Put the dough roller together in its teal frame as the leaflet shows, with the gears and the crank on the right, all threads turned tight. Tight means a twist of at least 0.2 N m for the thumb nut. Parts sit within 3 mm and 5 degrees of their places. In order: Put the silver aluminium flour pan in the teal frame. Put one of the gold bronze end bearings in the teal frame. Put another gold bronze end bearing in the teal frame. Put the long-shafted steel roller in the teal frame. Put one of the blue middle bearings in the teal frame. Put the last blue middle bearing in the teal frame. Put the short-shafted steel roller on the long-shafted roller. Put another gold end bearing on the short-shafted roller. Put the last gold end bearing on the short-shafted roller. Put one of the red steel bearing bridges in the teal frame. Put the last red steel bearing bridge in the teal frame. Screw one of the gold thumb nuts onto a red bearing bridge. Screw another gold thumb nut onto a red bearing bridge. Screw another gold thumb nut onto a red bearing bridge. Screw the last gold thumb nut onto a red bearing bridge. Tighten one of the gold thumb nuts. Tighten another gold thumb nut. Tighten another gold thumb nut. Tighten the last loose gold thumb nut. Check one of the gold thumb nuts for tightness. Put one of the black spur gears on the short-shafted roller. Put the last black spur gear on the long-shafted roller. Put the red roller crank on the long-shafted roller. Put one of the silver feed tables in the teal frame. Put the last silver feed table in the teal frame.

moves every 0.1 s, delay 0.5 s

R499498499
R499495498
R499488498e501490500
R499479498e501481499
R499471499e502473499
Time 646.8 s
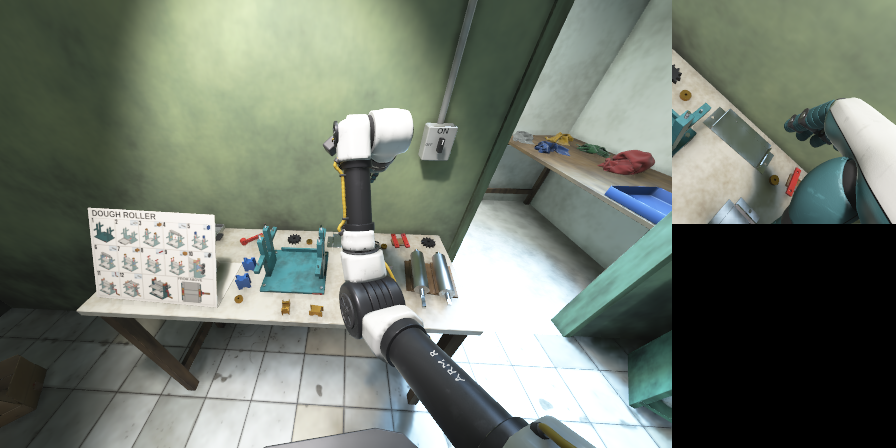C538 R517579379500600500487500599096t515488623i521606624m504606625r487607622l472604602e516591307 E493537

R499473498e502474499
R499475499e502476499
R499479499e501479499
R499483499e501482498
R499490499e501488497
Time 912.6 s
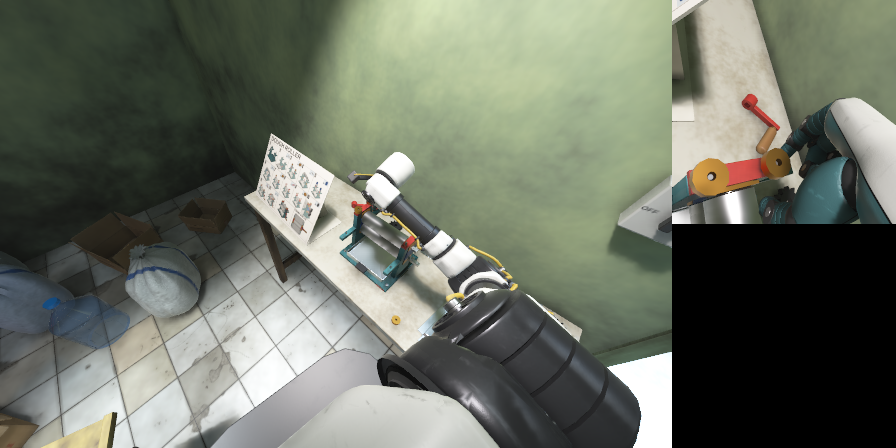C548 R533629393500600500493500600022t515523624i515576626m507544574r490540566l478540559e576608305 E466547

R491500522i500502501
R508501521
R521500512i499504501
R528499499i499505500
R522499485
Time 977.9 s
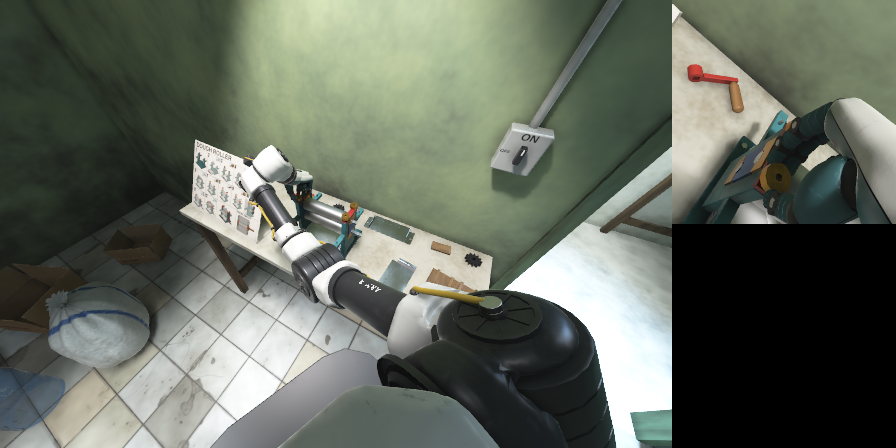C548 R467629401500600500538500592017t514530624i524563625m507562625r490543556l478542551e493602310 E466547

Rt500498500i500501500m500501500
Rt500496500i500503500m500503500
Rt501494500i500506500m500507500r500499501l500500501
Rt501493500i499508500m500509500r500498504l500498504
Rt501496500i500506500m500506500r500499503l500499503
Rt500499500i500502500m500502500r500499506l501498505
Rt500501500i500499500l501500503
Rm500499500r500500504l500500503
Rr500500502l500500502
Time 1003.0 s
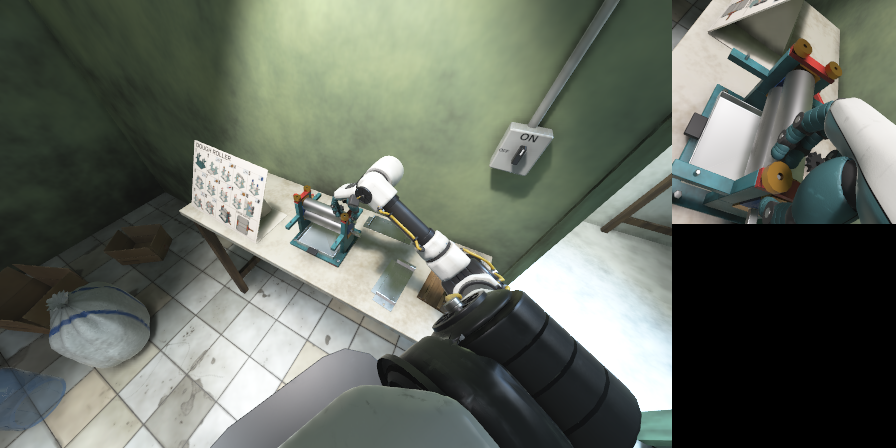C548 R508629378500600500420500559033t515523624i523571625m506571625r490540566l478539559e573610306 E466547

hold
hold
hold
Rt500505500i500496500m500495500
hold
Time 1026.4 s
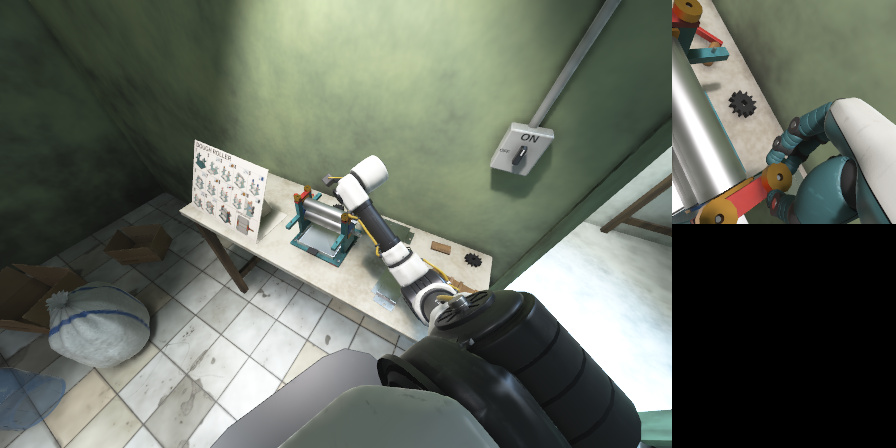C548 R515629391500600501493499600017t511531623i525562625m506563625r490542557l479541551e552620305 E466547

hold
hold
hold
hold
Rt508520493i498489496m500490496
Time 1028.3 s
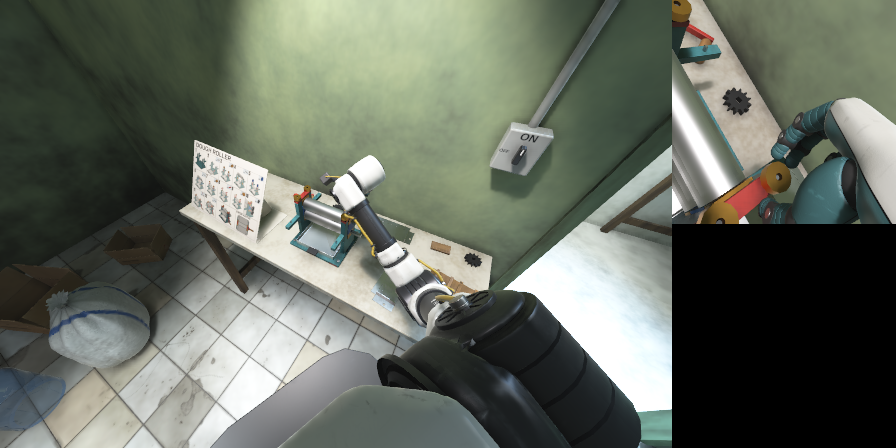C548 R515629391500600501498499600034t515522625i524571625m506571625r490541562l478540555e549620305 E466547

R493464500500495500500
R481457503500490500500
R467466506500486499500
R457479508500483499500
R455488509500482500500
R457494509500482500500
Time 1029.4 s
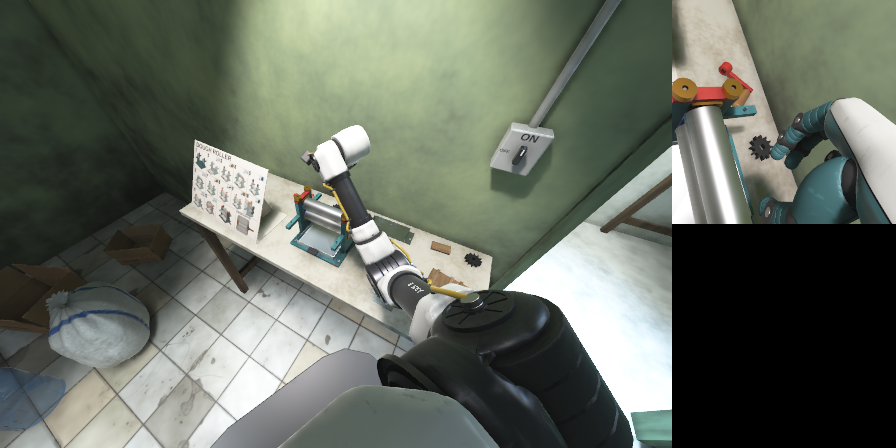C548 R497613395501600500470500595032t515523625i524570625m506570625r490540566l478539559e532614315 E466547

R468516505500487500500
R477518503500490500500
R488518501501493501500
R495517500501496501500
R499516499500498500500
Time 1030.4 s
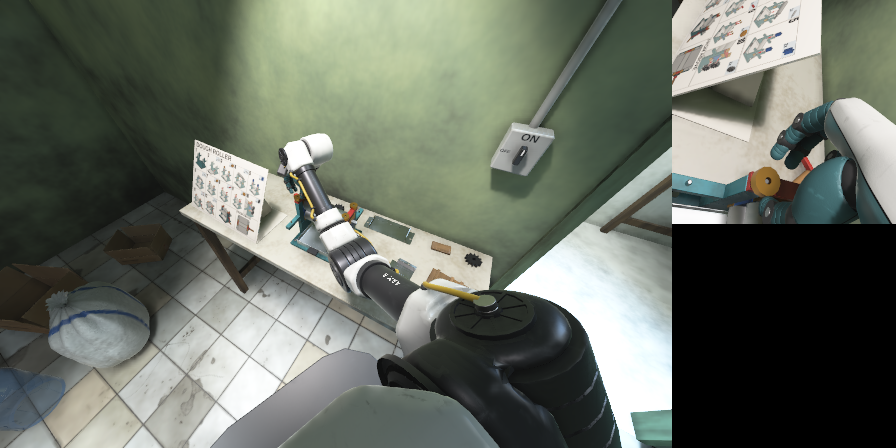C548 R467625402500600500429500571032t515523625i524570625m506570625r490540566l478539559e511606317 E466547

hold
R500497499
Rt500503500i500497500m500498500
Rt500506500i500495500m500495500
R499497498501499501500i500495500
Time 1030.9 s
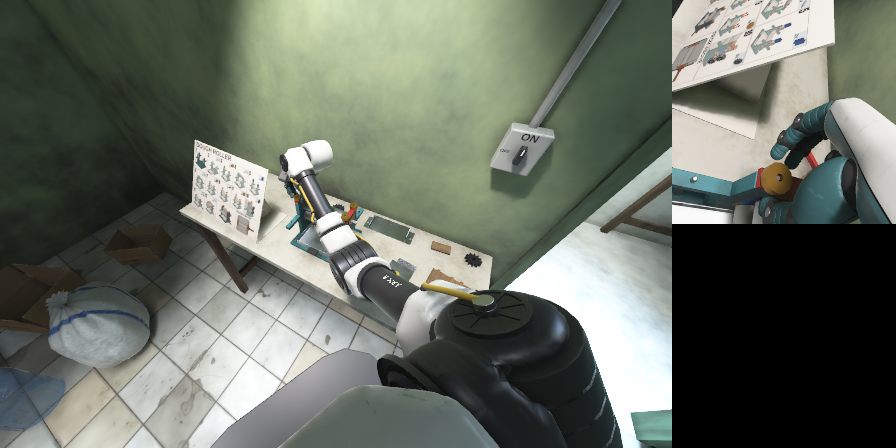C548 R467629402501600500429501571032t515523625i524570625m506570625r490540566l478539559e511607316 E466547

Rt500505500i500495500m500495500
Rt500501500i500495500m500495500
R499498498500506500500i500499500m500495500
R499498498500514500500t501504499i500498499m500499499
R500498498500519500500t502517495i499492497m500495497r500501498l501500499
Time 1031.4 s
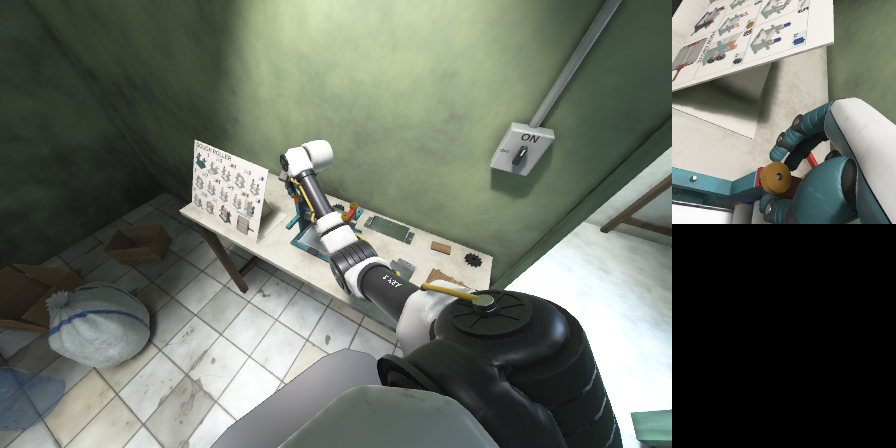C548 R467629402500600500429501571026t515526625i524567625m506567625r490540566l478539559e511607316 E466547

R500498498500520500500t503527491i498487496m500489495r500500497l501500497
R500497499500520500500t503523493i498489497m500490496
R500497499500520500500t505524491i498488496m499488495r500500497
R500498499501521499500t507527490i497487496m499486494r500500497l501500498
R500498499501521499500t509530488i497486495m499485493l501501498
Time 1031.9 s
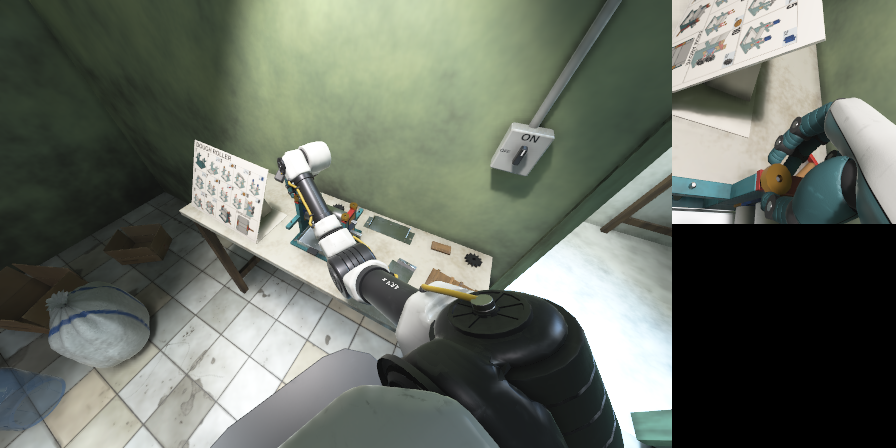C548 R467629401500600500438500578021t514528625i524564625m506564626r490540566l478539559e510608315 E466547

R499497499500520500500t510530488i497485495r500500497l500501498
R499497499500520500500i497485494l500500498
R499497499500520500500t513529488r500501497l500500498
R499497498500521500500
R499497498500521500500t516530488r500501498l500501498
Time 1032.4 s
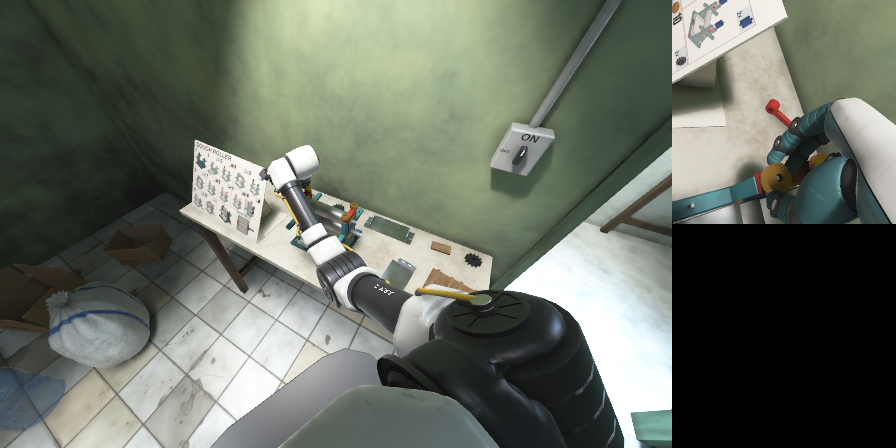C548 R467629402500600501470499595017t510531624i525563625m506562625r490540561l479539555e505610311 E466547

R499497498500521499500
R498497498500520500500t517529488i496484494m499489495r500501499
R496497499500520500500t517529488i496483494m500493497l500501499
R496497499500520500500
R496497499500521500500t518529487i496482493r499501499
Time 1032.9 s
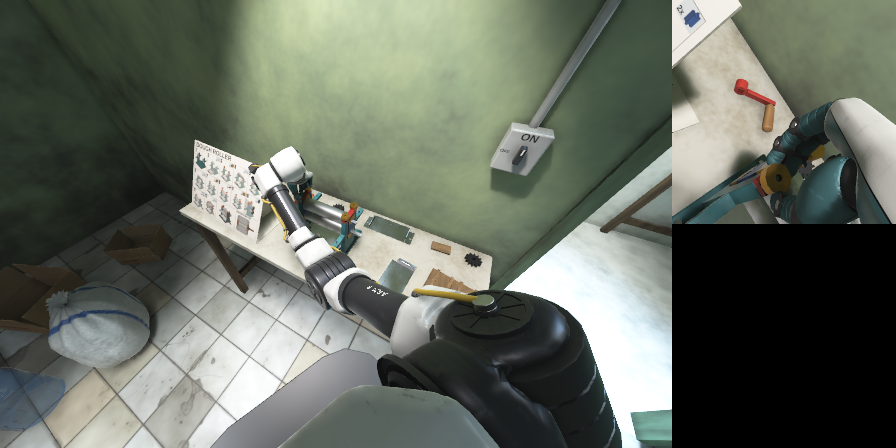C548 R467629402499600500505500600015t507531623i525562625m506562624r490541558l479540552e499608309 E466547

R495497500500521501500
R494497501501520501500
R494496501501514500500
Rt520527488i497481493m499496498r500501500
R494496502500501501500
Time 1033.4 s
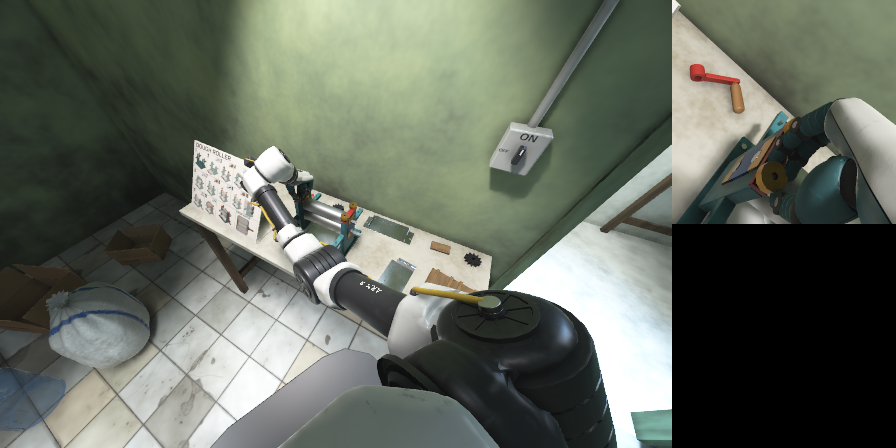C548 R468629402500600500540500592012t509533623i524563625m506557622r490542557l478542551e493603310 E466547

hold
hold
R499499500500500500500t521527488i497480492m500498500
hold
Rt520526488i498482493m500496498
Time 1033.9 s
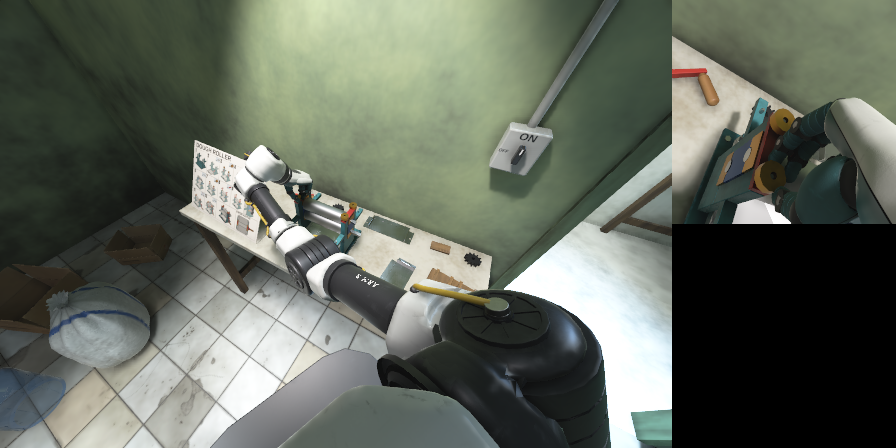C548 R468629401501600501561499579009t508535622i523563625m506556622r490543556l478542551e489597312 E466547

hold
hold
Rt514521491i498485494m501500500
R494498503t507509497i499493498m500501500
Rt500499500i500501500m500502501
Rt500497500i500503500m499504501
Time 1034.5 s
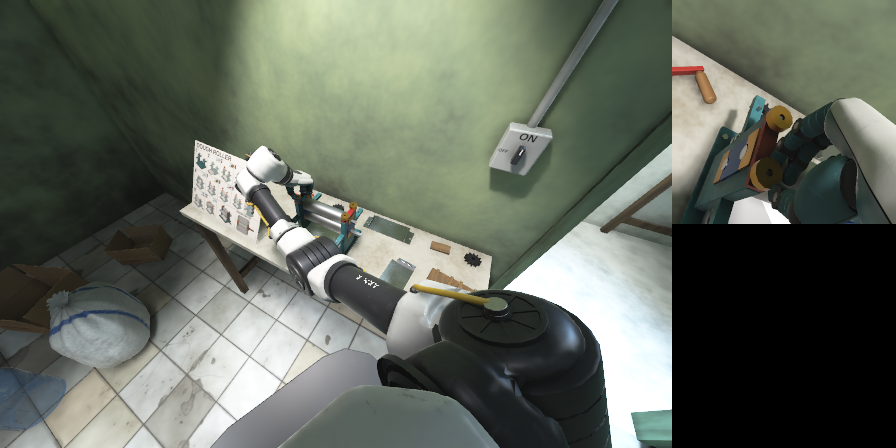C547 R469629401501600500561499579007t512536623i522562625m505553621r490543556l478542551e490598312 E466547

Rt502496500i500505500m500505501
Rt505491501i500509500m500514503r500498503l500499503
Rt507490501m501518504r500497504
Rt507491501i501503500m501520504r500498506l501498506
Rt503496501m501508502l500499504
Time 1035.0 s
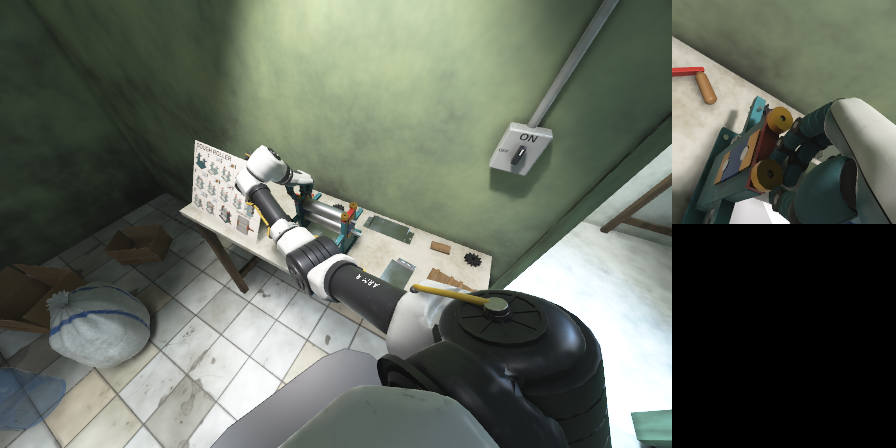C547 R468629401501600501561499579009t509534623i523564625m505551620r490543556l478542551e490598312 E466547

Rt500500501m500501501l500500503
Rt499502500i500499500r500500502l500500502
Rr500500502
Rm500499500r500500502
R498494499r500500502l501500501
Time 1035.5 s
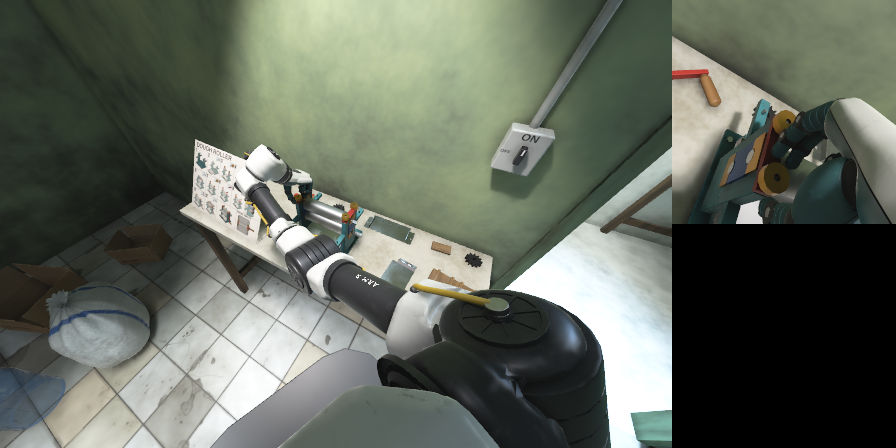C548 R468629401501600500561499579036t516521624i523572625m506573624r490540561l478540555e490597312 E466547

R496488500500500501500r500500502
R496484500
R498485499l500499501
R499489499500493500500
R500495498500486500500
R501498498500482500500
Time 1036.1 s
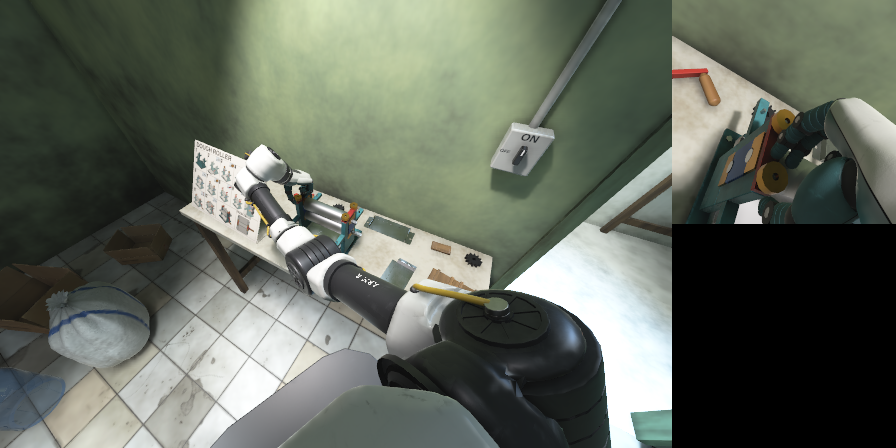C548 R468629401501600500561499579033t515523624i524571625m506571625r490540565l478540558e490597312 E466547

R500498499501480500500
R500498499501480500500
R500499498500480500500
R500498498500480500500
R500498499500481500500
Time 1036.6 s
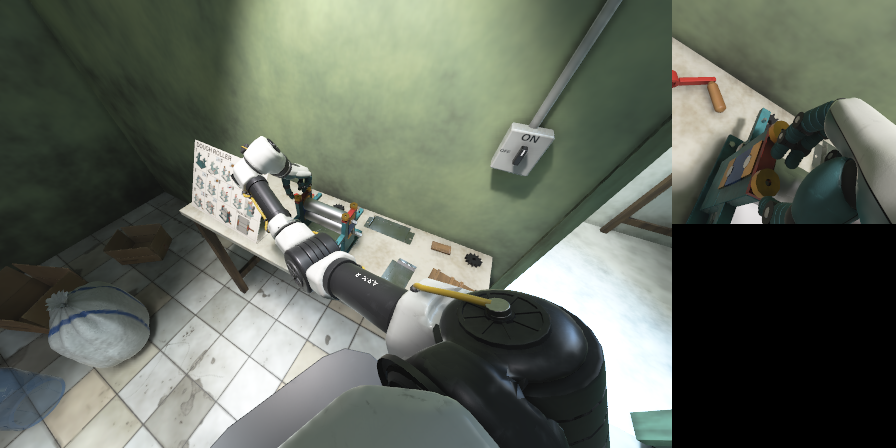C548 R467624402500600500553500585033t515523624i524571625m506571625r490540566l478539560e491597312 E466547

R500498499500481500500
R500498498500480500500
R499498498501480500500
R499498498500481500500
R500497499500481500500
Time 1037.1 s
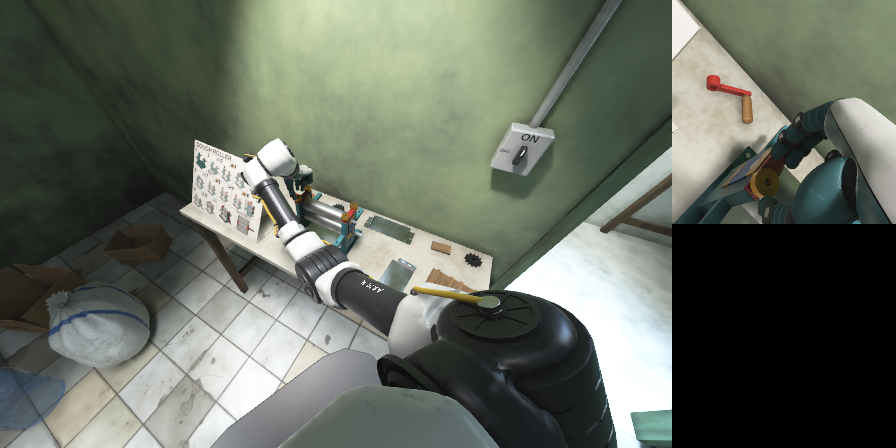C548 R467624402500600500520500598033t515523624i524571625m506571625r490540566l478539560e495604310 E466547

R500498498500480500500
R500499498500480500500
R500498498500480500500
R500498499500481501500
R500498499500481501500
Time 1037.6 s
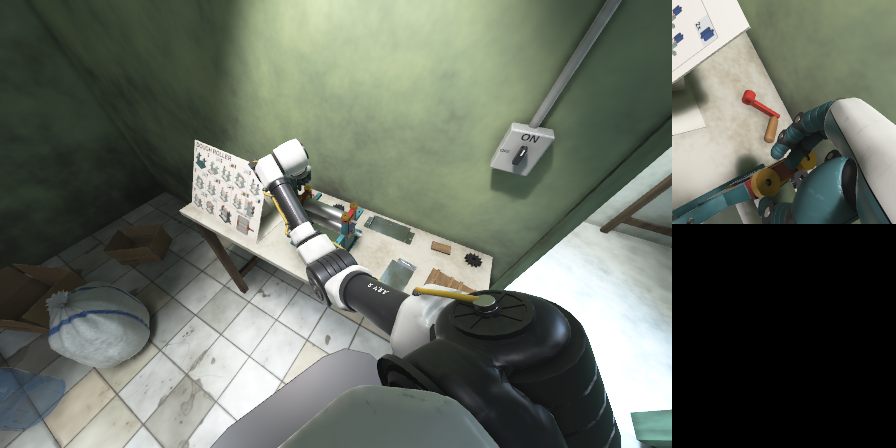C548 R467624402500600500486500599033t515523624i524571625m506571625r490540566l478539560e500607310 E466547

R500502499500487500500
R500506498
R500510498500499500500
R500510498
R500506499
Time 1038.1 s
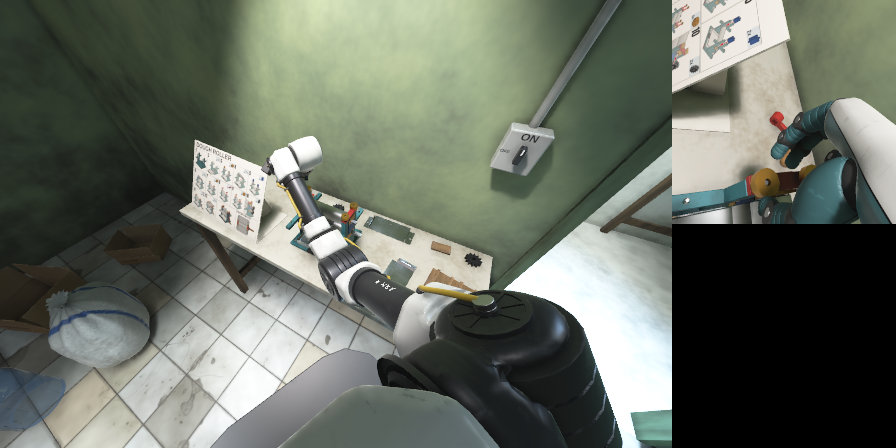C548 R467624401500600500452500588033t515523624i524571625m506571625r490540566l478539560e506608313 E466547

hold
hold
R499498498
hold
hold
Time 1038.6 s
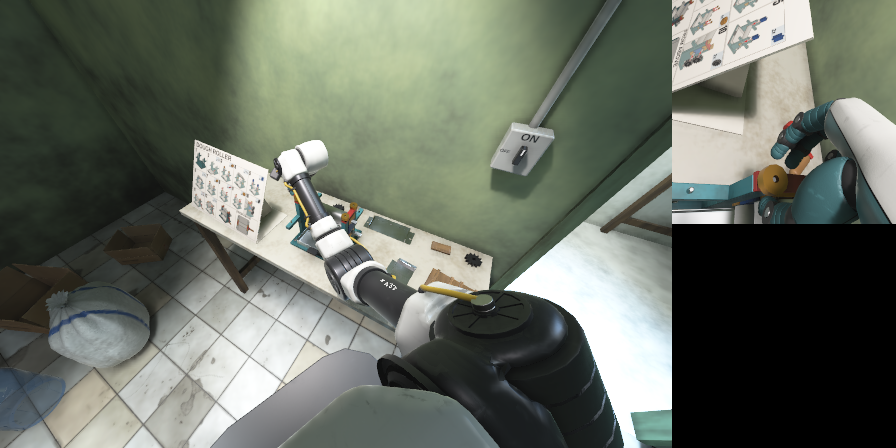C548 R467628401500600500442500581033t515523624i524571625m506571625r490540566l478539560e509609314 E466547

hold
R500498498
R501498498
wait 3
R499499499t500504500i500495500m500496500
hold
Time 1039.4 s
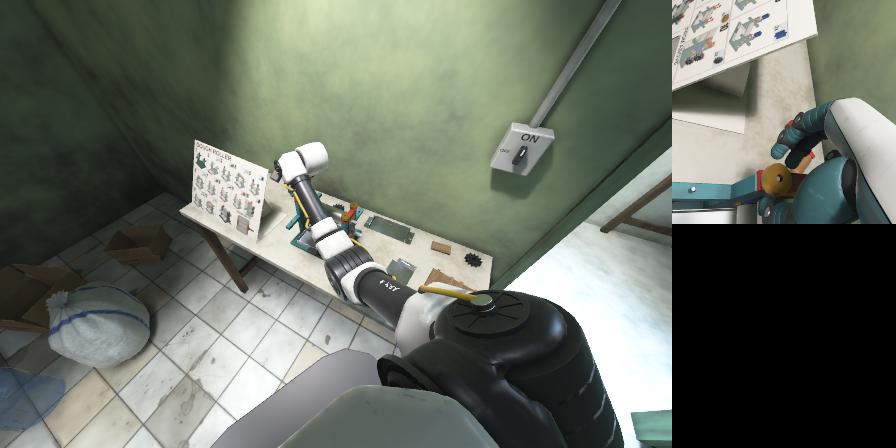C548 R467629401500600500442500581033t515523624i524571625m506571625r490540566l478539560e509609314 E466547

Rt500504500i500495500m500496500
R499498498500501500500t500503500i500495500m500496500
R499498498500507500500t500503500i500495500m500496500
R500498498500512500500t500503500i500495500m500496500
R500499498500515500500t500501500i500499500m501500500
R500499498500516500500t501511497i499494498m500495498r500500498l501501499
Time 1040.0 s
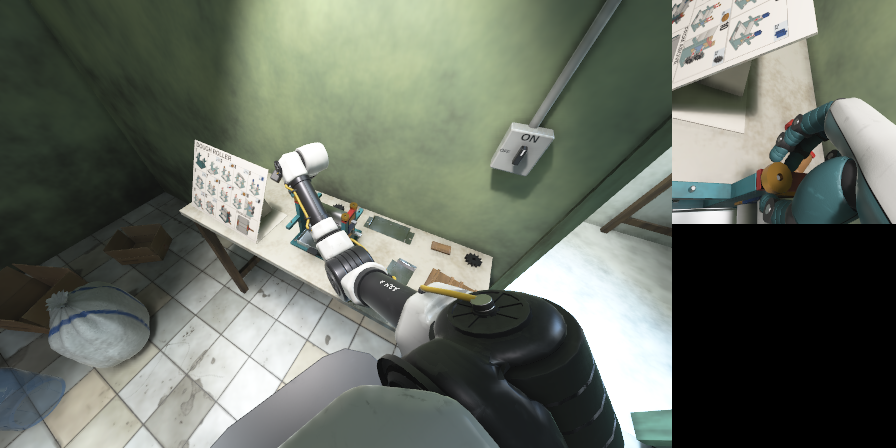C548 R467629401500600500442500581026t515526624i524567625m506567625r490540566l478539560e509609314 E466547

R500499498500516500500t503523492i498489496m500489495r500500497l501500497
R500498499500516500500t504530488i497485494m499485493
R501498499500516499500r500500497l501500497
R501498499501516499500i497485495m499484493r500500497l501500497
R500497499501516499500t506528489
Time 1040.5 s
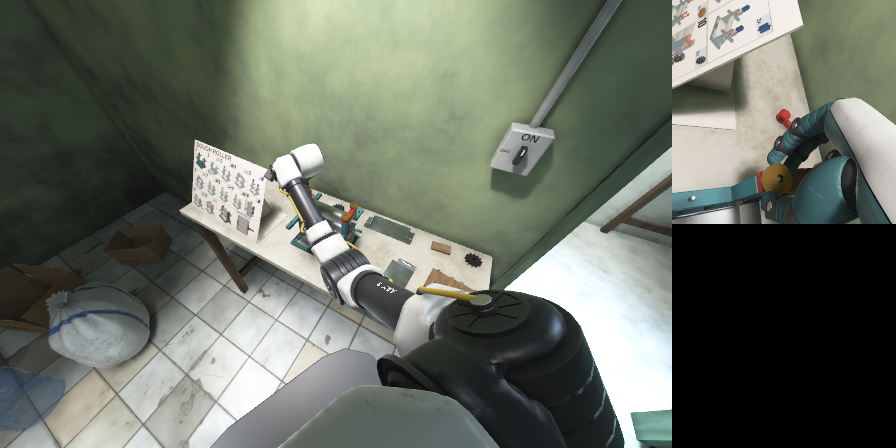C548 R467629401500600500456500590022t515527624i524564626m506565626r490540566l478539560e507609312 E466547

R501497499500516500500r500500497l500500498
R501498499500516500500t508528489l500500498
R501498499500515500500
R501498499500512500500t510529489r500501497l500501498
R501498499500508499500
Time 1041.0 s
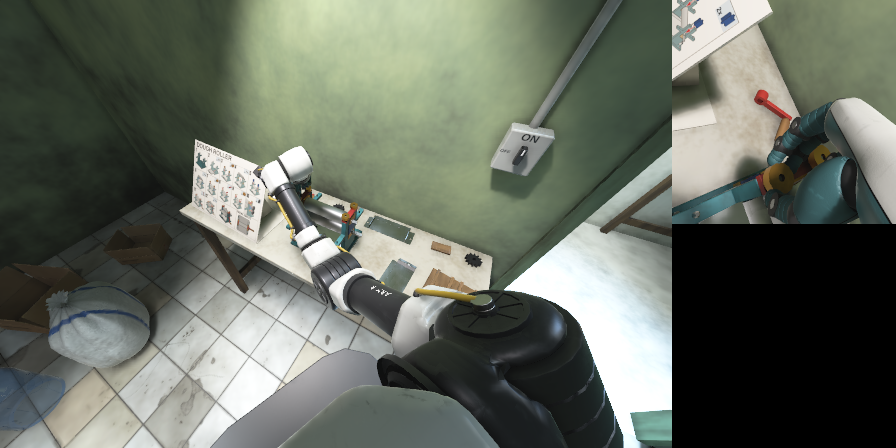C548 R467629401500600500483500599018t512530623i524562625m506564625r490540561l479539555e503609309 E466547

R501498499500506499500t513529489
R501498499500506500500
R501498499500506500500t514529488r500501499l500501499
R501498499500507500500
R501498499500510500500
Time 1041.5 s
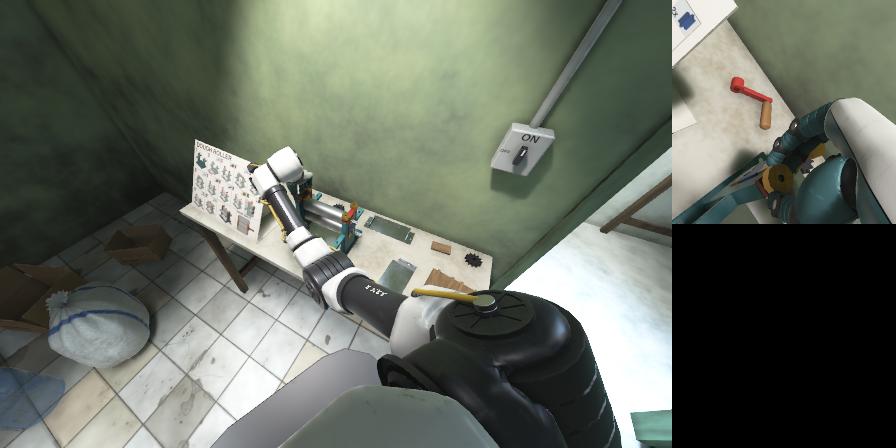C548 R467629402499600500508500600017t510530623i525561625m507564625r490540558l479540552e499607309 E466547

R501498499500513500500t515530488r499502499l500501500
R501498498500510499500
hold
Rt516530487i496485494
hold
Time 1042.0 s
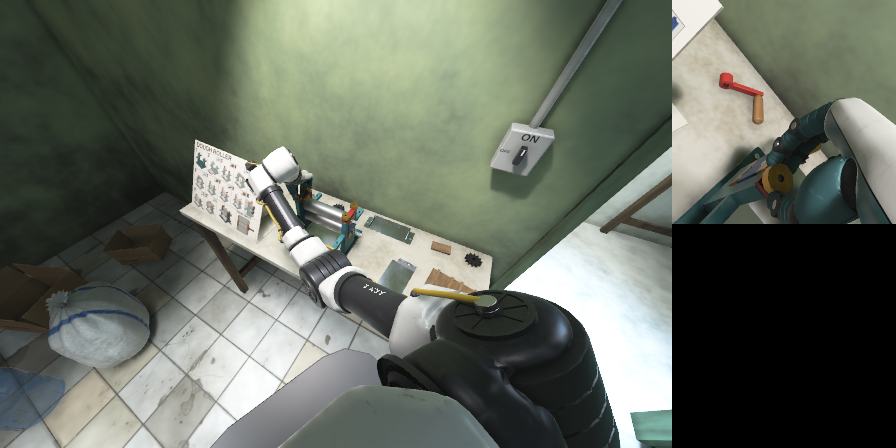C548 R467629402500600500518500598017t510530623i525561625m507564625r490542556l478541551e497606309 E466547

hold
Rt508516495i498492497m499492497
Rt499500500i500499500m500499500
Rt499498500i500502500m500502500
Rt499496500i500504500m500504500
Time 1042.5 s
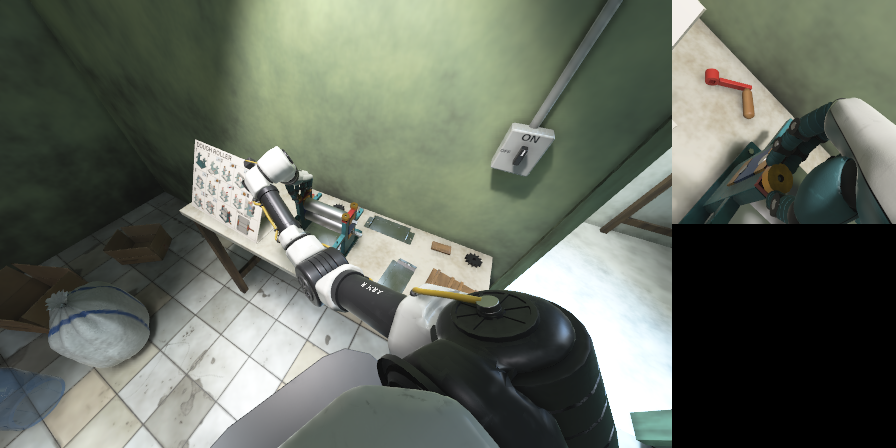C548 R467629402500600500528500596017t511530624i525561625m507564625r490543556l478542551e495604309 E466547

R500498498t501493500i500508500m500508500r500499502l500499501
Rt503494500i499508500m500506500r501497503l500500503
Rt503497500i499505500m500502500r500499505l500499504
Rt503500500r500499503l501498506
Rr500501505
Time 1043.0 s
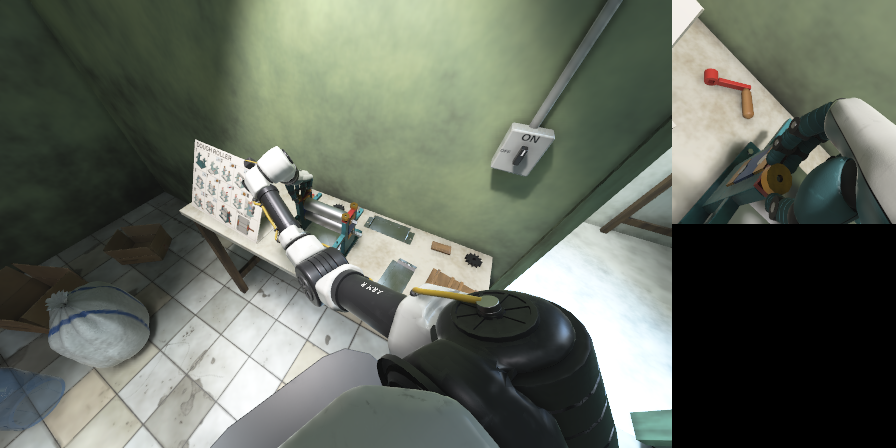C548 R467629402500600500528500596022t511527624i525564626m507565625r490543556l478542551e495604309 E466547

Rr500499505l500499502
Rr500499505l500500502
hold
hold
R500484499l501500501
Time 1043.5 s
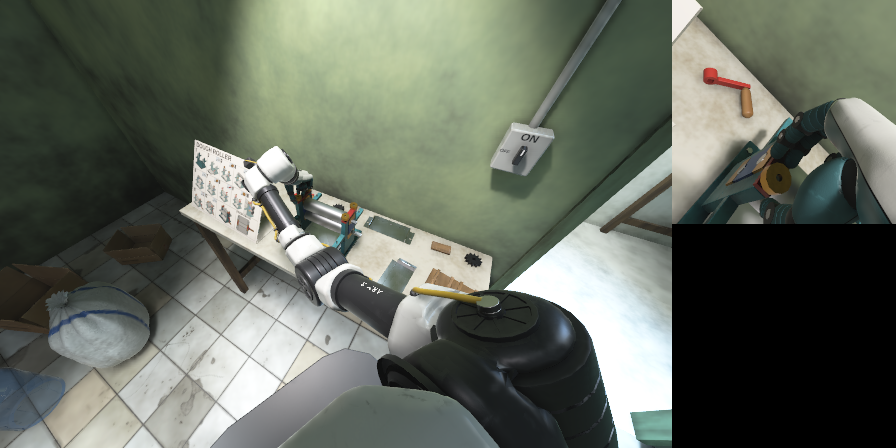C548 R467629402500600500529500596034t514522624i524571625m507571625r490541561l478540556e495604309 E466547

R500472499
R500475499
hold
hold
hold
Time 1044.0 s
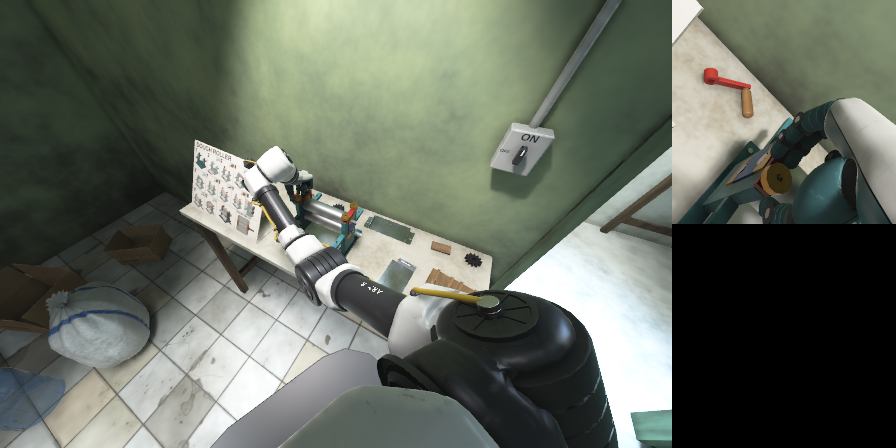C548 R467629401500600500528500596033t515523624i524571625m507570625r490540566l478540559e495604309 E466547

hold
R499498498
Rt500497501i499505501m499497498
Rt500486502i497516502m498484487
Rt500474501i494527500m499474468
Rt500470499i495528498m500478458
Rt500478497i494519496m501489468
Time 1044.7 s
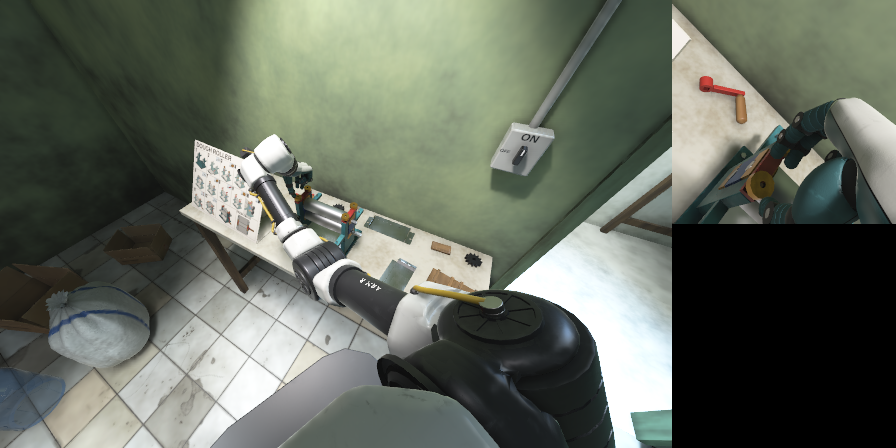C548 R467621402500600500528500596033t515523624i524571625m507570625r490540566l479539559e494602311 E466547

Rm501498481
hold
Rm500500496
hold
Rt501500500
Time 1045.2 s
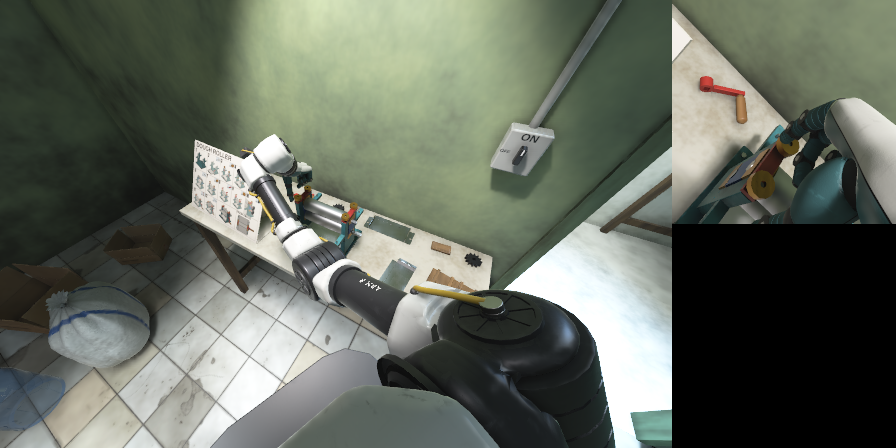C548 R467621402500600500528500596057t515499626i519597626m505545594r490540566l479539559e493601311 E466547

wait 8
R505480499501498500500t500517501i500481502
R512465499502495500500
R526472499503491499500t500515501i500484501
R539492499504487499500
R546506500504484498500t500506500i500496500m500500499
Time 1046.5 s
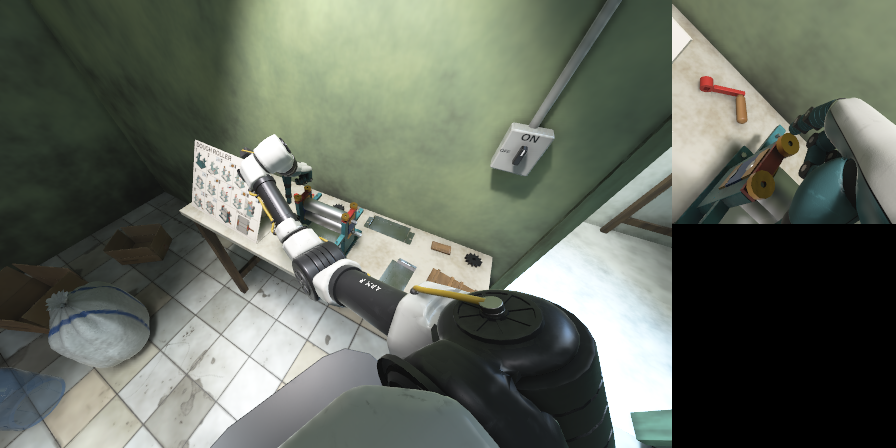C548 R467621402500600500528500596071t515488623i515606623m506543575r490540566l479539559e493601311 E466547

R544511501505483498500t500512500i500490500m500500497r500500498l500500498
R542516500505484498500t500503500i500496500m500500499r500500499l500499500
R539518499504486499500t500498500i500502500r500501500
R524512499503492499500r500500501l500500501
R509504499501497500500
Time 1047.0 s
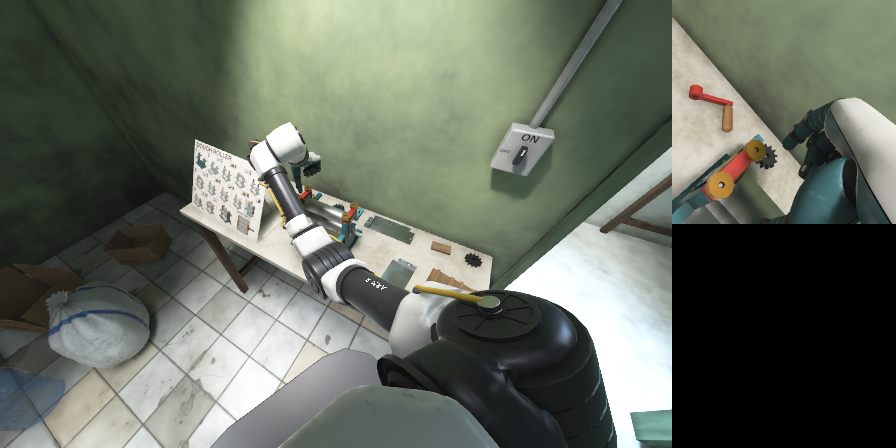C548 R477613402501600504517496598044t516505625i515586625m506543575r490540566l479539559e501605312 E466547

hold
hold
hold
B501501499
R501498498 B504502498
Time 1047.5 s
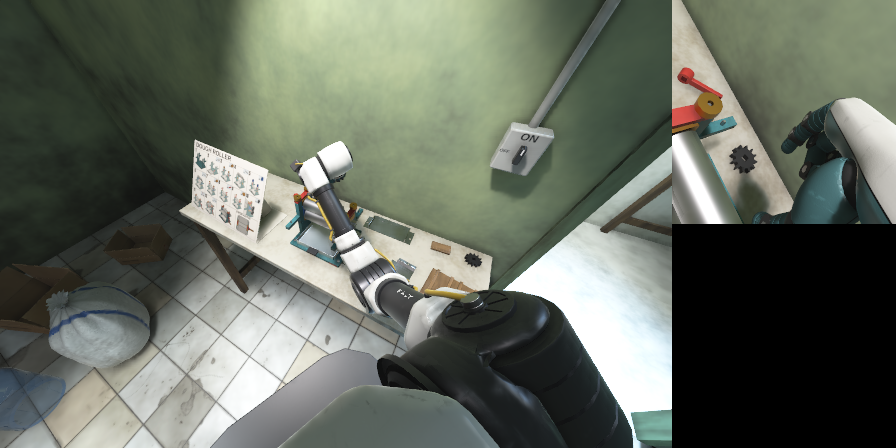C548 R496621403502599512492488599039t515509625i515584625m506543574r490540566l479539559e524617310 E466547

B508505497
B513508496
B518510494
B523513493
B527515491
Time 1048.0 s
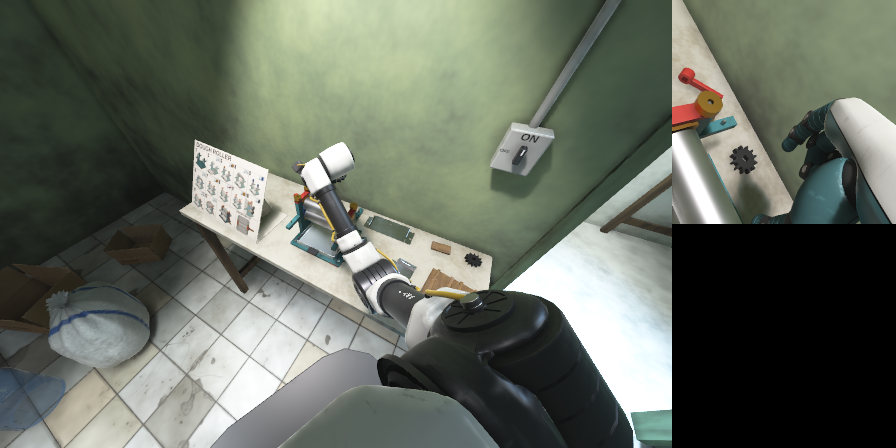C548 R496621403501599512491488599041t515508625i515585625m506543574r490540566l478539559e524617310 E466547

B530517490
B533519489
B537521487
B540523486
B543525486
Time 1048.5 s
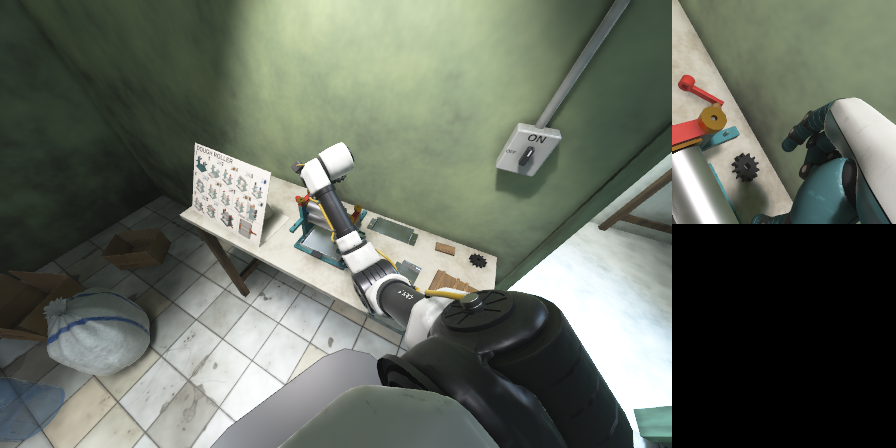C548 R496621403501599512491488599041t515508625i515585625m506543574r490540566l478539559e523617311 E466547

B546526485
B547526484
B548527483
B550528483
B551529483
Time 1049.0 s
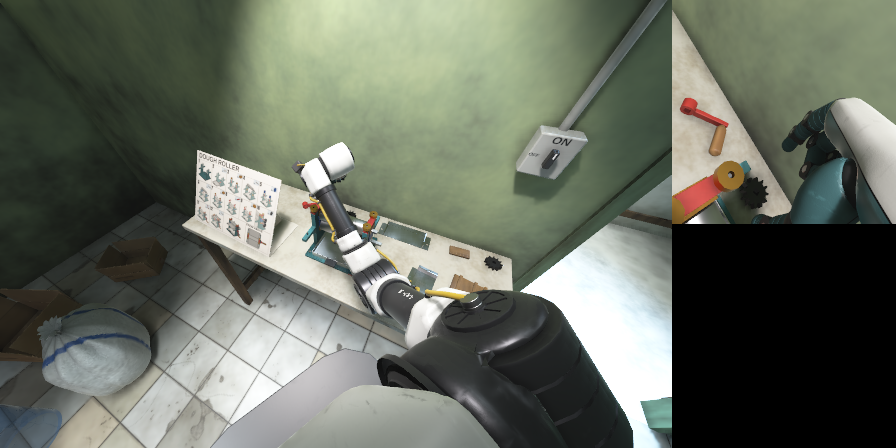C548 R496621403501599512491488599041t515508625i515585625m506543574r490540566l478539559e524617311 E466547

B551529483
B550528483
B550528483
B549527483
B547526484
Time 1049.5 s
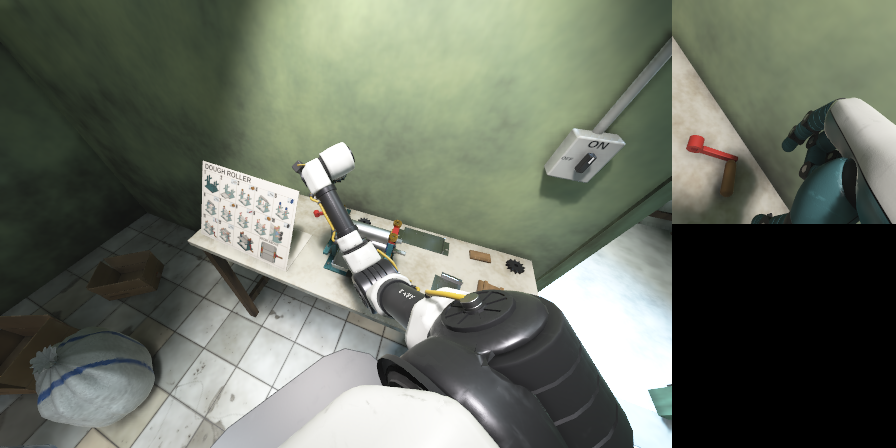C548 R496621403501599512491488599041t515508625i515585625m506543574r490540566l478539559e524617311 E466547

B544525485
B542524486
B539522486
B537521487
B533519489
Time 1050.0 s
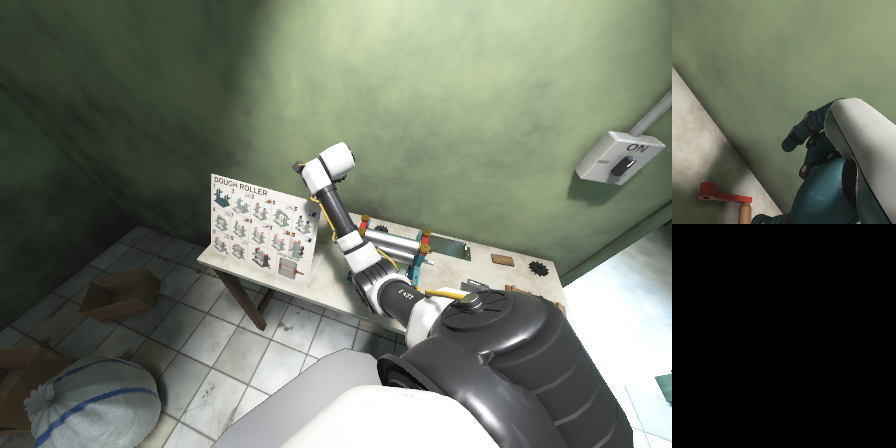C548 R497621403501599512491488599041t515508625i515585625m506543574r490540566l478539559e525617310 E466547

B530517490
B525515491
B521512493
B517510494
B513507496
